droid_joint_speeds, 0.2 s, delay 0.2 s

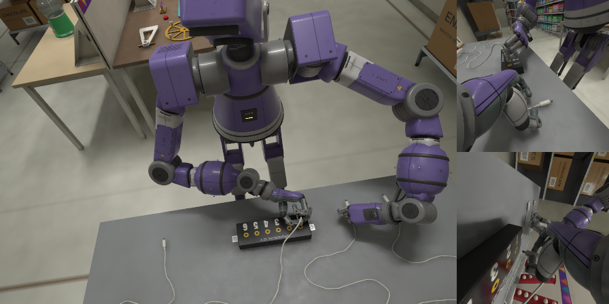R joints 36 28 -73 113 -18 -28 -26, 362 109 73, 87 24 -44, -25 97 5, 1, tips 19 34 106, 19 56 108, 6 45 64, -10 43 56. L joints 73 59 -89 77 123 -75 -82, 319 289 26, -45 2 -89, 4 100 0, 16, tips 17 -25 106, 17 -69 107, 6 -43 74, -10 -40 66. Torso joints 489. Base. Camera 736 -30 941, -64 -6 -77, 9 98 -15

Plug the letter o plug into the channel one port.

[-0.06, -0.03, 0.03, -0.08, -0.06, 0.07, 0.01, 1.00, 0.000, 0.000, 0.000, 0.000, 0.000, 0.000, 0.000, 0.000, 0.000, 0.000, 0.000, 0.000, 0.00, 0.00, 0.00, 0.00, 0.00, 0.00, 0.00, 0.83, 0.000, 0.000, 0.000, 0.000, 0.000, 0.000, 0.000, 0.000, 0.000, 0.000, 0.000, 0.000, 0.000, 0.000, 0.000, 0.00]
